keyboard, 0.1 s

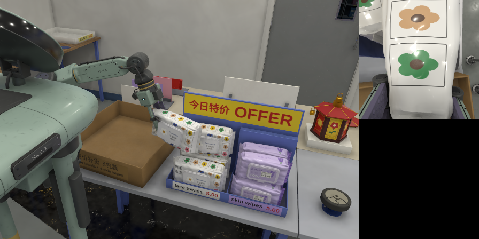R -56 562 992, 34 93 -13, -50 7 -86, 37. Base. Camera 1570, 1 48 88, 100 -3 0

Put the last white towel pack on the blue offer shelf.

> d20 s17 k1 q5 l1 x8
